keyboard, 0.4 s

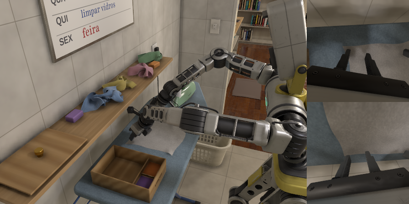R -35 742 1119, -53 85 4, -8 -1 -100, 40. L -101 741 965, -40 85 35, 66 0 75, 41. Base. Camera 1653, -1 50 87, 100 2 0

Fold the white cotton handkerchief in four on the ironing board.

R> a9 f10 w3 i1 L> a8 f10 w4
